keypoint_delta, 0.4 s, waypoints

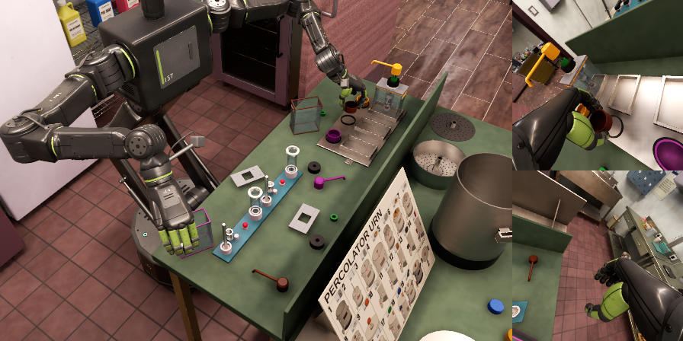R -161 801 567, 0 100 -1, 47 -1 -88, 50, tips 15 14 124, 21 79 125, 4 80 125, -12 80 122, -27 82 109. L 329 990 1250, 1 100 0, -96 1 -27, 39, tips 15 -19 124, 24 -73 125, 6 -72 125, -10 -42 56, -22 -41 51. Base. Camera 1066, -1 73 69, 100 1 0

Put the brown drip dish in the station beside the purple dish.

R500500500497500504502500496t500501500i500500500m500500500r500501500l500500500 L498531499515500504487500496t501489498i499506499m500505498r500500500l500500500 B500500500
